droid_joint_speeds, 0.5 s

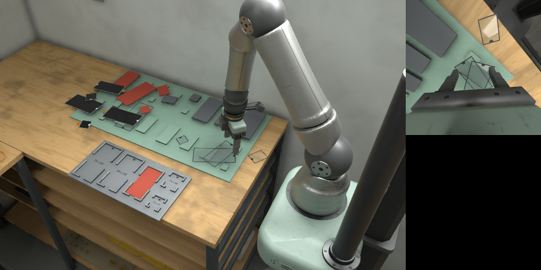R joints 2 30 -25 134 39 21 72, 371 -148 57, 3 1 -100, -73 69 -2, 72. Torso joints 590. Base. Camera -19 728 990, 36 -63 -69, -87 -49 -1

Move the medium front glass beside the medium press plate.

[-0.65, 0.24, -0.31, -0.37, 0.03, 0.35, 1.09, 0.29, 0.000, 0.000, 0.000, 0.000]
